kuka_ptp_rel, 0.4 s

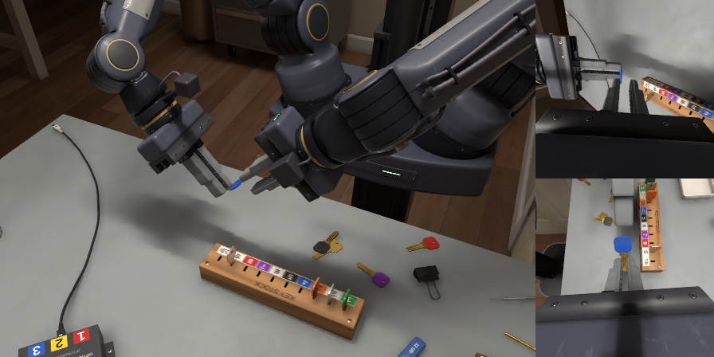R joints 12 29 8 96 20 60 70, 479 -139 117, 0 66 -75, 100 5 5, 7. L joints -10 37 16 92 19 43 9, 479 -78 152, 1 -70 -71, 0 71 -70, 14. Torso joints 484. Camera 924 170 609, -66 -34 -67, -44 90 -1

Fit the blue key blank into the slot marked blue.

R: PTP_REL {A1 0.51, A2 0.34, A3 0.34, A4 0.37, A5 2.76, A6 -0.02, A7 1.51}
R: GRIP(0.2)
L: PTP_REL {A1 0.20, A2 0.05, A3 0.20, A4 0.15, A5 0.28, A6 -0.21, A7 -0.18}
